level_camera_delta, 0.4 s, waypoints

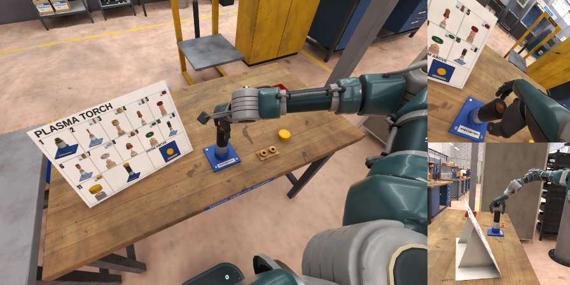R 30 496 431, 0 100 0, -31 0 95, 59, tips 15 9 125, 24 84 126, 6 84 126, -10 41 64, -22 39 57. Base. Head -24 53. Camera 660, 0 80 60, 100 0 0

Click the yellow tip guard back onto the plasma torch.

R513441503500497500501t500499500i501500500m500499500r500500501l501500502 B500500500
